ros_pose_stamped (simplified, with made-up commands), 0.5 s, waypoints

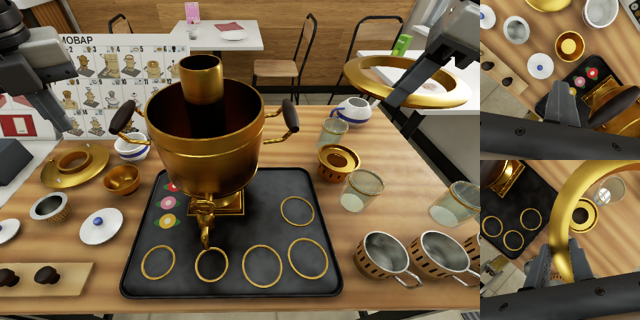R 427 -251 277, 15 22 -96, 82 -57 0, 25. L 391 279 248, 10 7 -99, 57 -82 0, 0. Base. Head 0 46. Camera 120 0 442, 69 0 -72, 0 -100 0
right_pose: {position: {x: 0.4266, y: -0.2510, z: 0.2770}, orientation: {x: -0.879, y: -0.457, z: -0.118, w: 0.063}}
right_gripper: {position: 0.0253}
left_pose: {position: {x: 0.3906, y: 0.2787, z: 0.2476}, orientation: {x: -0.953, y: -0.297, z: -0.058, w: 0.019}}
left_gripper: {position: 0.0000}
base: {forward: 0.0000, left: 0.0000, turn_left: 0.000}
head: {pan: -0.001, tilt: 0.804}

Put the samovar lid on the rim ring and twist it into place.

right_pose: {position: {x: 0.3895, y: -0.1273, z: 0.3513}, orientation: {x: -0.806, y: -0.577, z: -0.106, w: 0.078}}
right_gripper: {position: 0.0004}
left_pose: {position: {x: 0.4656, y: 0.3820, z: 0.1696}, orientation: {x: -0.915, y: -0.403, z: -0.021, w: 0.015}}
left_gripper: {position: 0.0887}
base: {forward: -0.0001, left: 0.0000, turn_left: 0.000}
